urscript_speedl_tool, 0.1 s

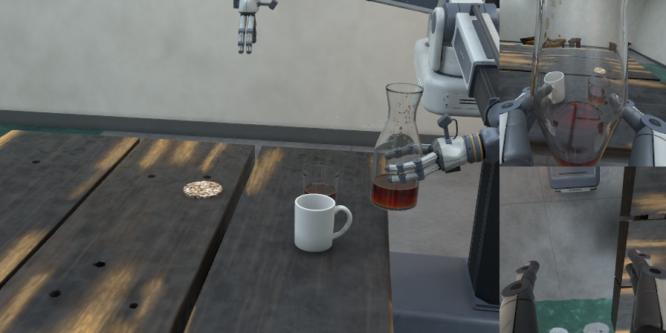R 0 416 2000, 0 100 0, -17 0 -99, 126, tips 0 -75 146, 12 74 147, -12 74 147. L 298 521 1310, -96 25 11, 12 0 99, 86, tips 0 48 145, 12 -54 146, -12 -56 146. Camera 1466, 0 38 93, 100 0 0

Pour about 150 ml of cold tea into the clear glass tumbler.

speedl(in_tool([0.000, 0.000, 0.000, 0.00, 0.00, 0.00]), a=5) # right
rq_move(0) # right
set_thumb([0.000, 0.000, 0.000]) # right
set_index([0.000, 0.000, 0.000]) # right
set_middle([0.000, 0.000, 0.000]) # right
speedl(in_tool([-0.010, -0.134, 0.002, 0.39, -0.02, 0.56]), a=5) # left
rq_move(110) # left
set_thumb([0.000, 0.000, 0.000]) # left
set_index([0.000, 0.000, 0.000]) # left
set_middle([0.000, 0.000, 0.000]) # left
